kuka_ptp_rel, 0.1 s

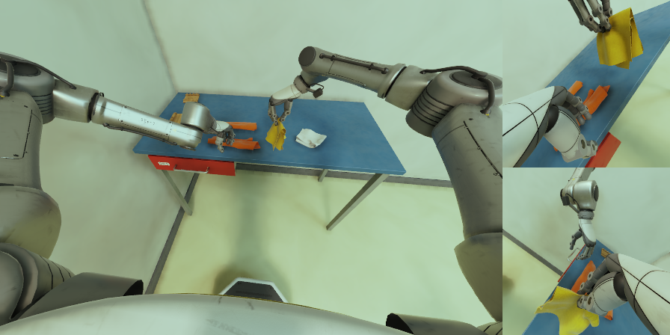R joints 87 38 -76 70 122 -61 -50, 733 -37 326, 0 2 -100, -1 100 2, 0, tips 17 41 135, 25 54 136, 6 54 136, -12 52 131. L joints 86 61 -109 113 39 -38 80, 662 176 231, -1 1 -100, -93 36 1, 39, tips 14 -23 134, 25 -79 135, 7 -78 136, -12 -79 132. Torso joints 793. Base. Head 6 50. Camera 134 9 738, 63 7 -77, 11 -99 0

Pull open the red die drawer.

; hold
